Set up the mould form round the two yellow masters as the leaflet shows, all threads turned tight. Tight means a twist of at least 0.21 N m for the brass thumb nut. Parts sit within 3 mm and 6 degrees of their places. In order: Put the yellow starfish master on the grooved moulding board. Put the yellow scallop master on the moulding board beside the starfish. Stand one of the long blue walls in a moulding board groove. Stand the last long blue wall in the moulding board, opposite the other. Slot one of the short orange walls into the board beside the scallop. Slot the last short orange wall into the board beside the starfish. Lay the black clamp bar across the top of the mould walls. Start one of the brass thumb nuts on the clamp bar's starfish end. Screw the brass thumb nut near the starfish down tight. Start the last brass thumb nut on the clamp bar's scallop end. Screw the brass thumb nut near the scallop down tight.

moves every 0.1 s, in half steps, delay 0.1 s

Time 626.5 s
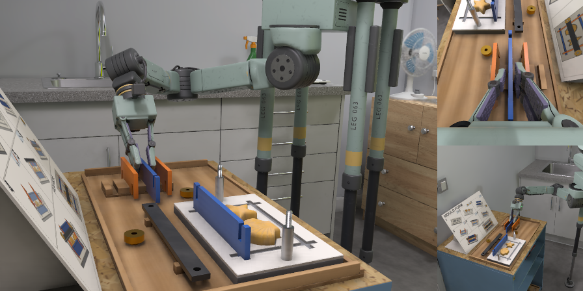C512 R462559468526572436407501462017e471532592

hold
hold
hold
hold
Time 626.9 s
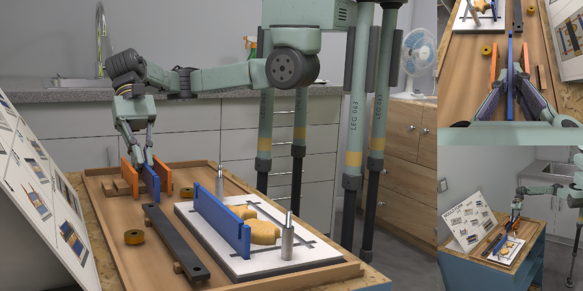C512 R462559468526572436407501462008e471532592

hold
R500466500
R500432500
R502408500
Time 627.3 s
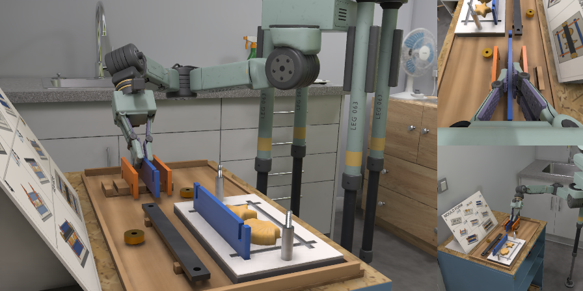C512 R462553468526572436407501463008e470531592

R507404493
R527412476498500500500
R552434456498500502500
R568468443498500502500
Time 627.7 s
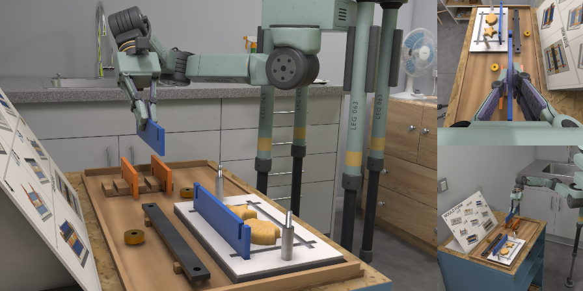C512 R466534464526572436407500463008e467519589

R578494436498500502500
R579506434496500503500
R579508434496500503500
R581508433498500502500
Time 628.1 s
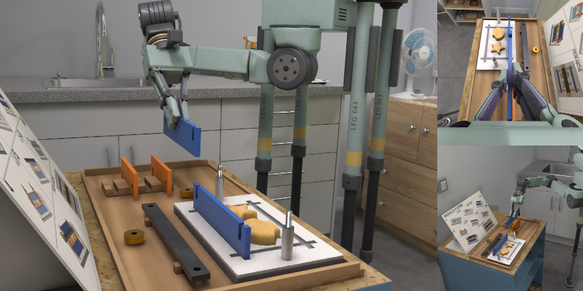C512 R483533450524572435407497463008e462512579

R583508431499500504500
R581510432
R583510433496500503500
R581510433496500503500
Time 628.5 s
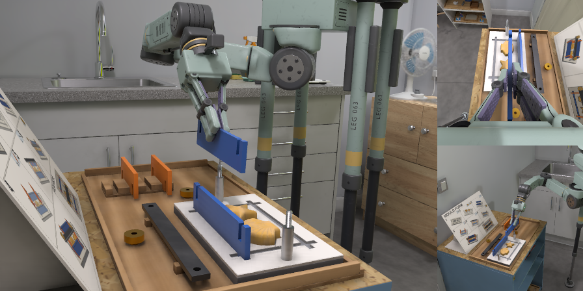C512 R501535435523572435407495463008e458503562

R579512434498500502500
R570524439498500502500
R558540451498500502500
R539556466498500502500
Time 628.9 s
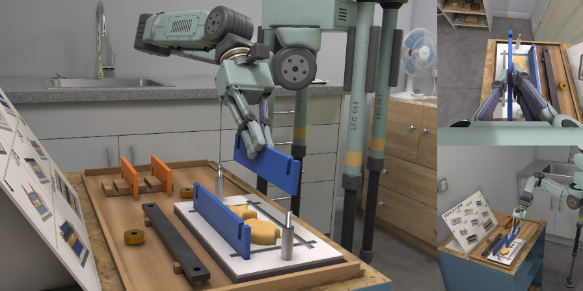C512 R518539421521572434408493462008e458496542

R520564483
R507552493
R502534498
R500524500
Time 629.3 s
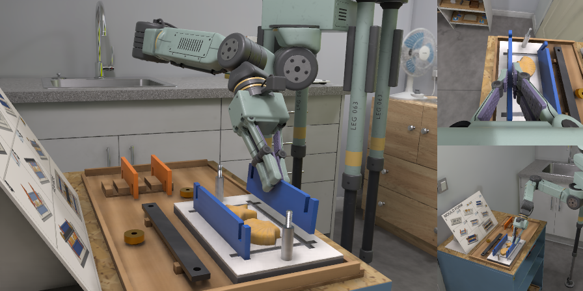C512 R522551418521572434408492462008e458501533

R498518502
hold
R500502500
R500500500
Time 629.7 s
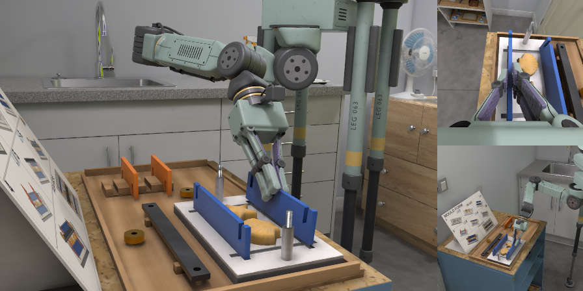C512 R522554418521572434408492462008e458503533

hold
hold
R500506502
R500512502498498502500
R502510502
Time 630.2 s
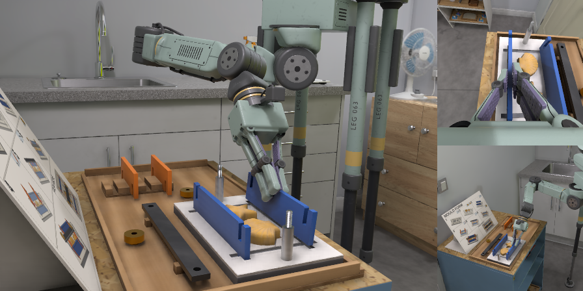C512 R522555418521572434408492462008e458503533

hold
R504504501
hold
R502504502501500496500
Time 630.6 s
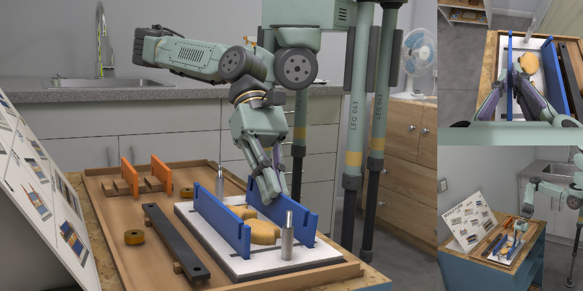C512 R522555418520572433408490462008e458504533

R500504500505500491500
R495504497504500489500
R493504497504500489500
R496504499503500493500
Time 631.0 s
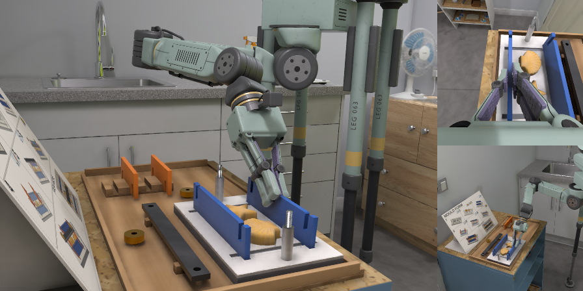C512 R522556418524572435408496461008e457505533

hold
hold
R498504500500500500510
hold
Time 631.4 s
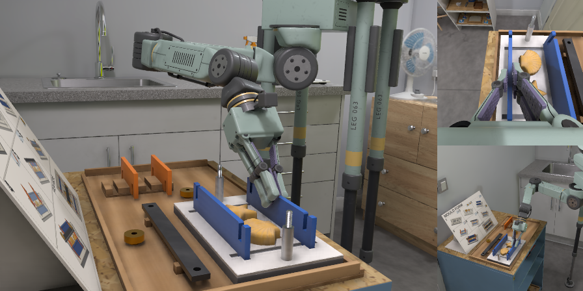C512 R521556418526572436408499461008e457506534

hold
hold
hold
hold
R500484500
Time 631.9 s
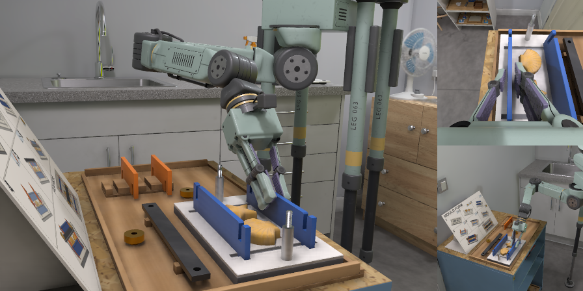C512 R521557418527572436408499461018e457507534

R498454500
R488432512
R468428531
R451446550
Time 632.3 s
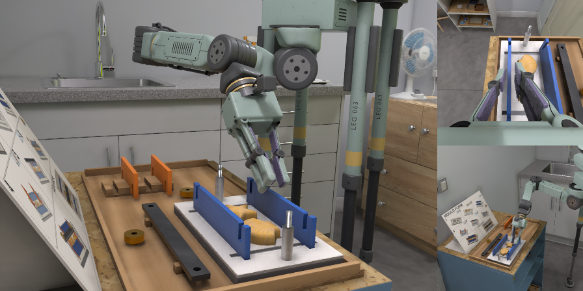C512 R520548419526572436408499461018e457502536

R437472564
R430494571
R428502573
R426504576502502498500
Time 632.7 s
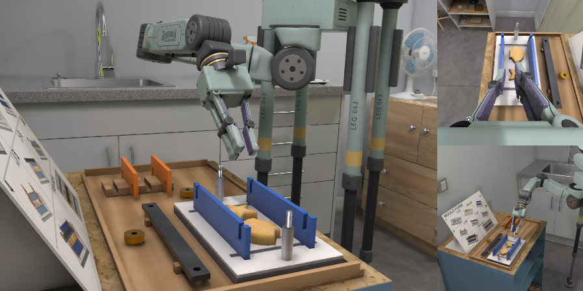C512 R507540432526572435408499462018e457503555

R424504576
R428504571
R428506571
R426506574
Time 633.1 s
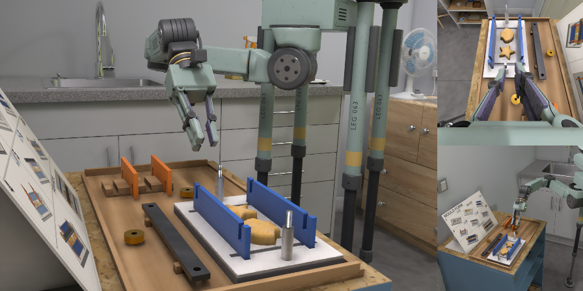C512 R491541448526572435407500463018e461510576

R428506573
R433512566
R442524557
R461530540
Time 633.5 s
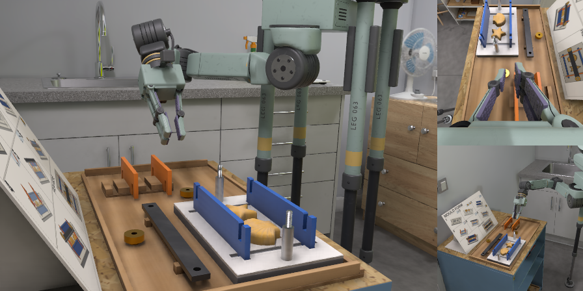C512 R475542464526572435407500463018e468518591

R481530519500500500500
R494524503
R500520498
R500514500
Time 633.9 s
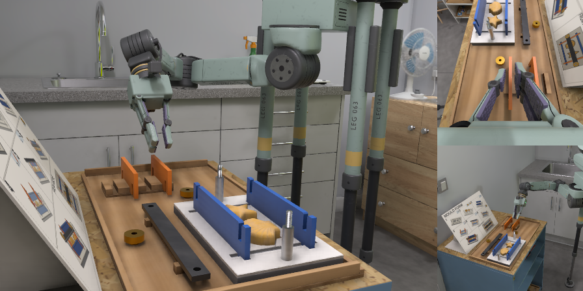C512 R470548469526571435407500462018e471524596

hold
hold
hold
R500516500502500500500
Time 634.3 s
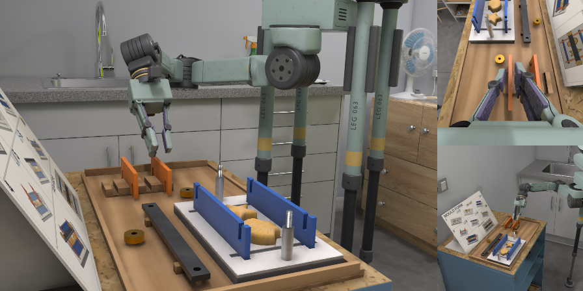C512 R470550469526571435407500462018e472524596

R500532498
R502540498
R502536500
R500522500
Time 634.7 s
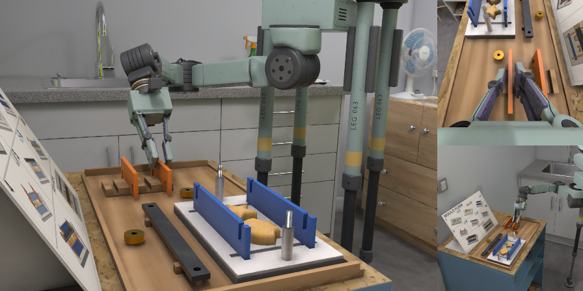C512 R470557469527572436407501462018e472527596

hold
hold
R500500502500500500482
hold
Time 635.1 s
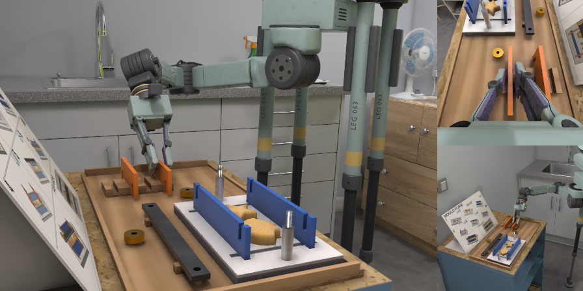C512 R470558469527572436407501462018e472528596

R500500500
hold
hold
hold
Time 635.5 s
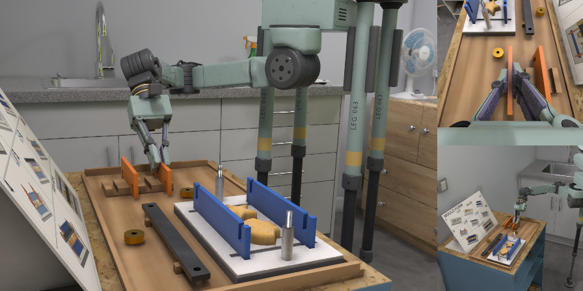C512 R470558469527572436407501462008e472528596

hold
hold
R500468500
R502436498500502500500
R510416484500510500500
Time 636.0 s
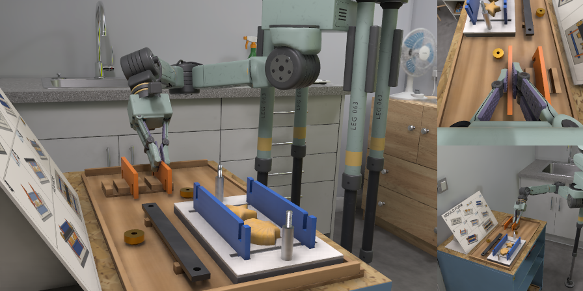C512 R470556469527572436407501462007e472527596

R519416467500518500500
R529440449500526500500
R536466440500534500500
R539484438498536500500
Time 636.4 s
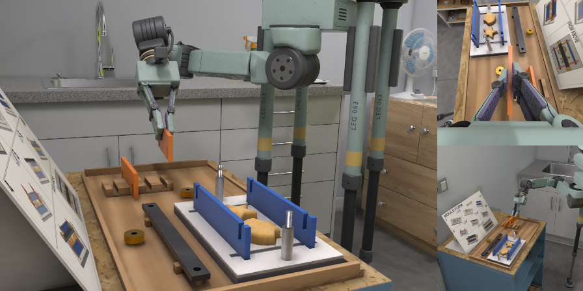C512 R474540462518573434403501475007e468513592

R541490435498536500500
R541494435500538500500
R541494437500538500500e485426411
R541494435498536500500
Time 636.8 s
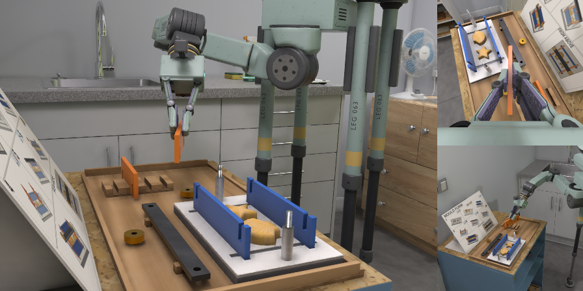C512 R483537449499573432400501502007e465494579

R539494436498536500500e483468385
R539494438500538500500e483488373
R539492438500538500500e495486367
R539492436500538500500e502498360
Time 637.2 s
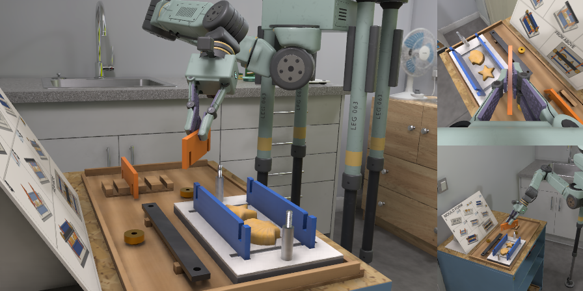C512 R492536434480573434404500530007e461486554

R541492437500536500500e512506359
R541494437498536500500e522514361
R541494437498538500500e536510363
R539494438500538500500e552496371
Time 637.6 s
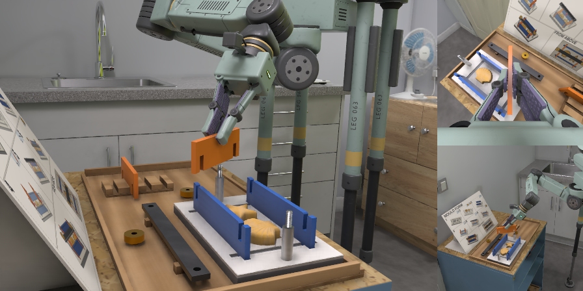C512 R500534420463573442416500555007e464486524

R541492437500536502500
R542494439500536502500
R542494439500536500500
R542496439500534500500
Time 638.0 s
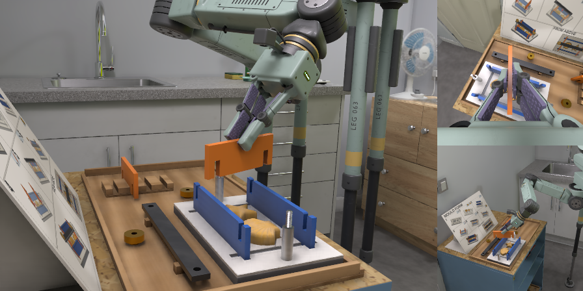C512 R509533406447572456436500576007e477485497

R542504439498534500500e586498415
R535522450498530500500e575510430
R527538462498522500500e557522447
R513540478500512500500
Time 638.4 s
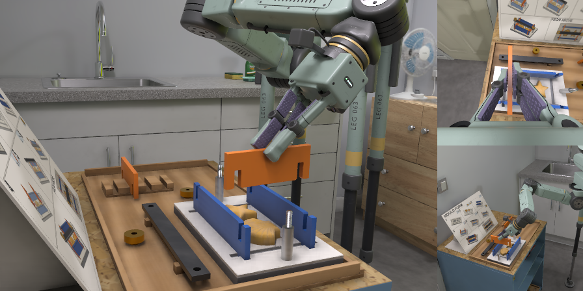C512 R518534394438572471457500591007e495485478

R503530493
R500522502
R500518502
R500512500
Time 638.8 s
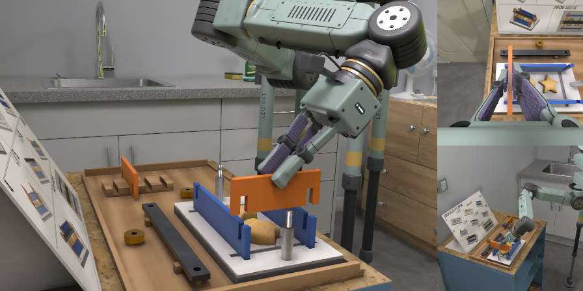C512 R520541391436572474462500593007e499489474

hold
hold
hold
R500508502498498500500
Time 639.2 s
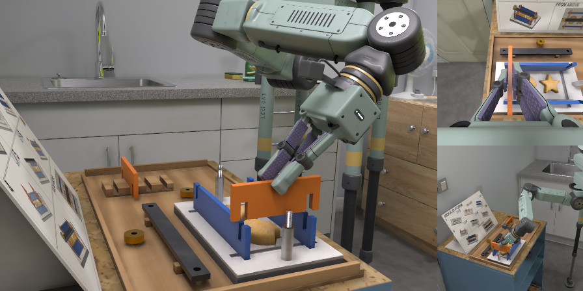C512 R520543391436573474462500593007e498490474

R503518504
R502528502
R502532500
R500532500498498500500
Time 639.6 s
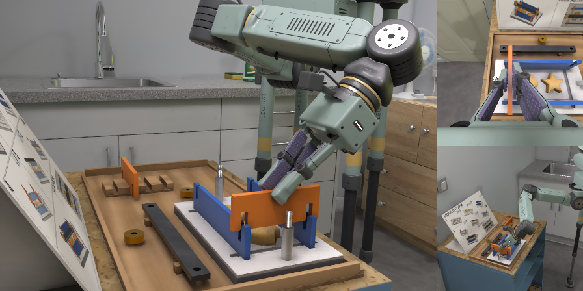C512 R520547391436572473462500592007e498492473

R500528502496498499500
R498526502495500497500
R500524500495500497500
R500518500496500499500
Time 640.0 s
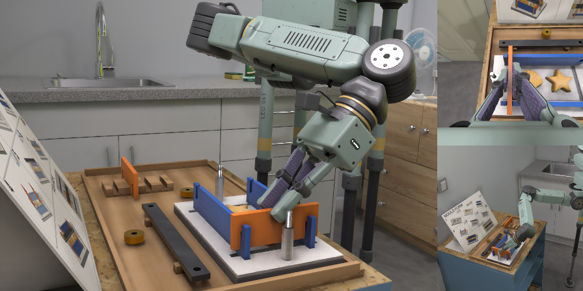C512 R520554392437572471461503592008e496495474

R500508500
R500504502
hold
R499504504
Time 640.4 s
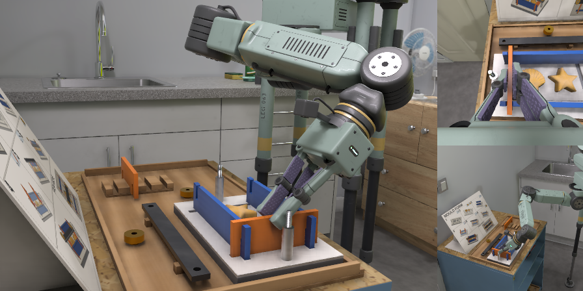C512 R520555392437572469461505592008e496496474

hold
R498504502504500501500
R498504500506500501500
R500508498506500501500
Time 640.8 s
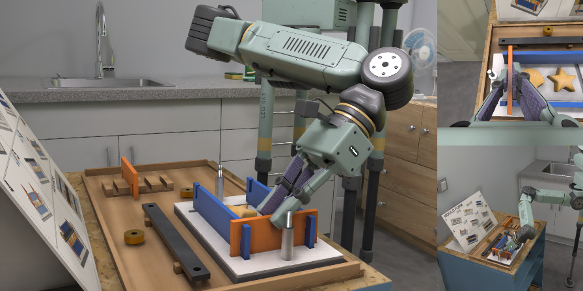C512 R520556392437572470461504592007e496496474

R501506496507500503500
hold
hold
hold
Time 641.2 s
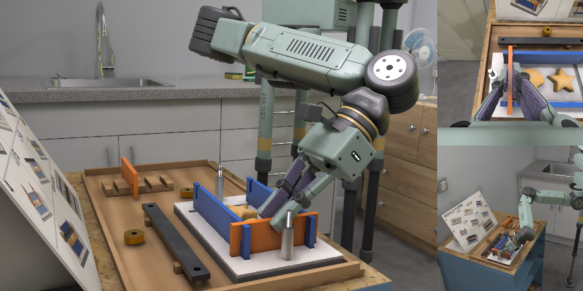C512 R520556392436572473461500592007e498497472

R500502500500500498510
hold
hold
hold
R498482500
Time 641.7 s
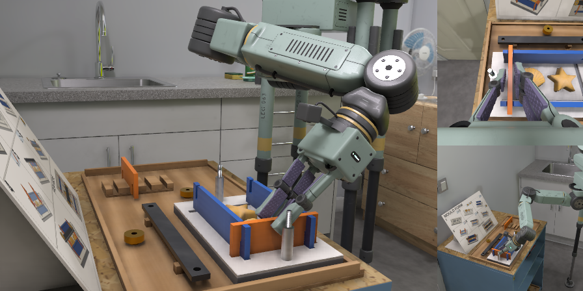C512 R520557392436572473461500592018e497497472

R497454505500498500500
R485436518500488500500
R467438537500476500500
R451456552498468500500
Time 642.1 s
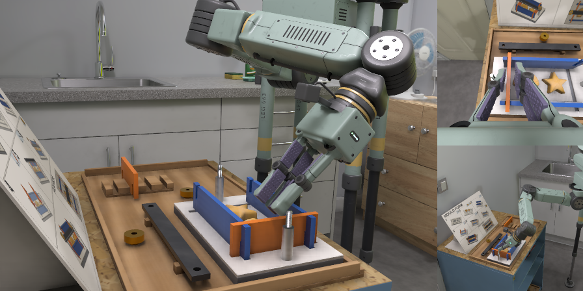C512 R519548393438572471458500591018e495492476

R446482558500466500500
R446498560500464502500
R448502560500464500500
R446502560500464500500
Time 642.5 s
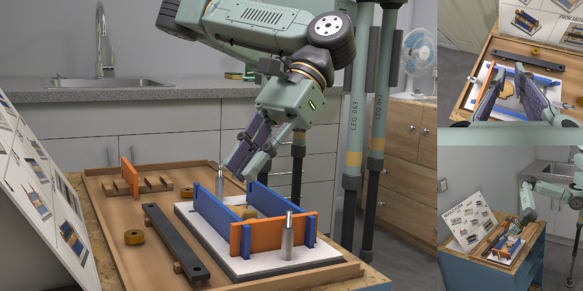C512 R508543405447572455436501577018e477486496

R446502560502464500500
R448502560502464500500
R448502560500464500500
R446504560500464500500
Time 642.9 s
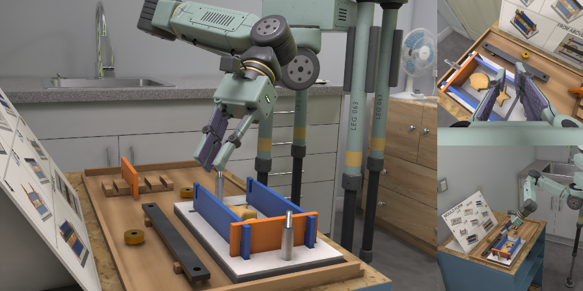C512 R496543419461572442417500556018e463486524

R448502560500464500500
R448502560502464500500
R446502560502464500500e509516628
R447502562500462500500e520514620
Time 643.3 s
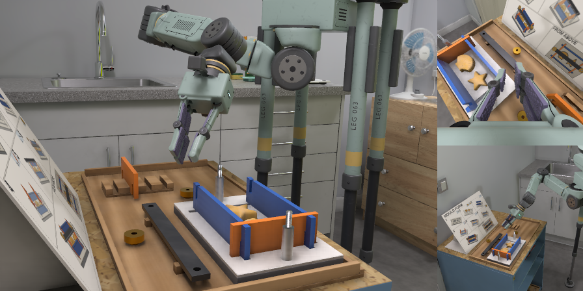C512 R485543433478572434405500531018e459491555

R448504560500464500500e522522606
R447502562500464500500e524534594
R448502560500462500500e520554578
R448502560500462500500e515568560
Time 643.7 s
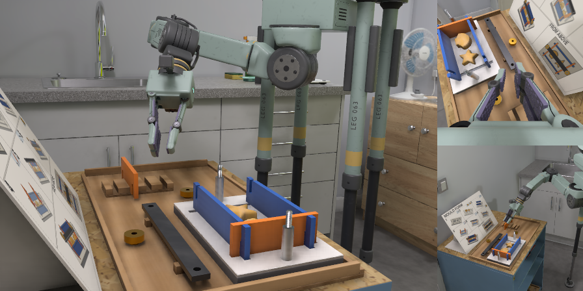C512 R473544446497572430400500504018e464497579

R450504560500462500500e512572541
R452506560500464502500e510568529
R454510555500466502500
R464514544502472500500
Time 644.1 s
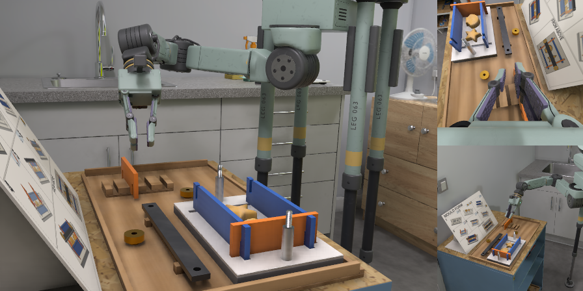C512 R462544460517571431403500477018e468512590

R483522523502484500500
R495522507502494502500
R498522502
R500516500
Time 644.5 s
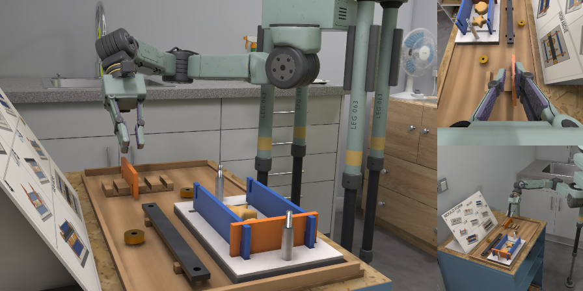C512 R457548466526571434407500464018e468519591

hold
hold
hold
R497478490
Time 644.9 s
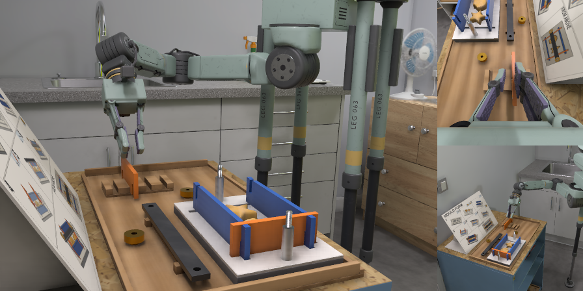C512 R457550466525572435407500464018e468520591

R493462481500498500500
R493482483502498500500
R495512493
R499522496
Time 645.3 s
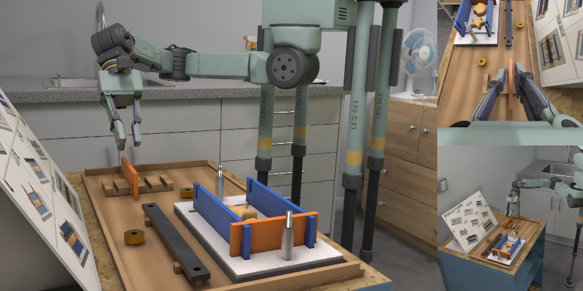C512 R456546463526572436407500463018e466517588

R500520498
R500512500
hold
hold
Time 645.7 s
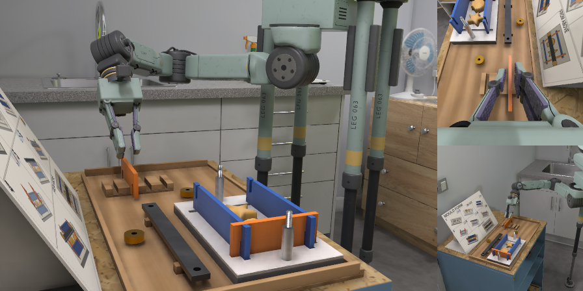C512 R455549463526572436407500463018e466519588

hold
R500516502
R500534502
R500542500
R500540500
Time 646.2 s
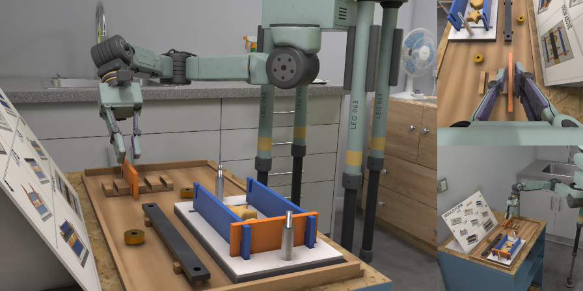C512 R455553463526572436407500463018e467521588

R500522500
hold
R500500500
R500500500500500500482
hold
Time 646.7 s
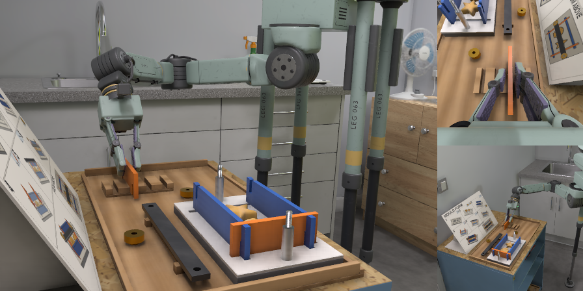C512 R455558463526572436407500463018e467524588

hold
hold
hold
hold
